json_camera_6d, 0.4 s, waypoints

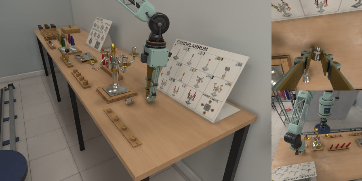R 72 21 976, -7 90 43, 29 43 -86, 29. Base. Camera 507, -2 -89 -45
{"arm": {"position": [0.072, 0.021, 0.976], "rotation": [0.954, -0.068, 0.290, 0.291, 0.426, -0.857], "gripper": 0.029}, "base": [0.000, 0.000, 0.000]}

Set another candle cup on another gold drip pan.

{"arm": {"position": [0.009, -0.012, 0.903], "rotation": [0.921, 0.374, 0.108, -0.083, 0.459, -0.884], "gripper": 0.000}, "base": [0.000, 0.000, 0.000]}
